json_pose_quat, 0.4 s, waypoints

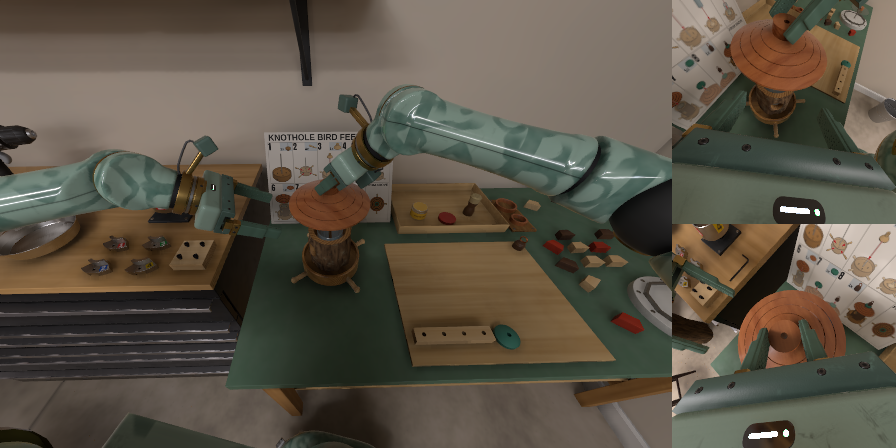R 534 103 289, 29 60 -75, 90 -43 0, 41. L 450 207 261, 43 -71 -56, -86 -51 -2, 100. Base. Camera 148 16 554, 71 13 -70, 18 -98 0
{"right": {"position": [0.534, 0.103, 0.289], "rotation": [0.191, -0.791, -0.498, -0.301], "gripper": 0.041}, "left": {"position": [0.450, 0.207, 0.261], "rotation": [0.225, 0.766, -0.441, 0.410], "gripper": 0.100}, "base": [0.000, 0.000, 0.000]}

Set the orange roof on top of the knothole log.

{"right": {"position": [0.535, 0.104, 0.279], "rotation": [0.199, -0.792, -0.495, -0.298], "gripper": 0.001}, "left": {"position": [0.450, 0.206, 0.261]}}
